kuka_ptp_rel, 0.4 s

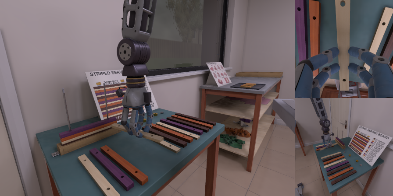R joints 5 43 122 1 15 90, 636 -40 917, 0 0 -100, -11 -99 0, 16, tips 18 -16 146, 18 16 146, -18 16 146, -18 -16 146. Torso joints 558. Base. Camera 385 331 1132, 48 -85 -23, -87 -49 -4

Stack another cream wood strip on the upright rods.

PTP_REL {A1 -1.04, A2 -5.92, A3 -7.63, A4 -0.85, A5 13.32, A6 -24.19}
GRIP(1.1)
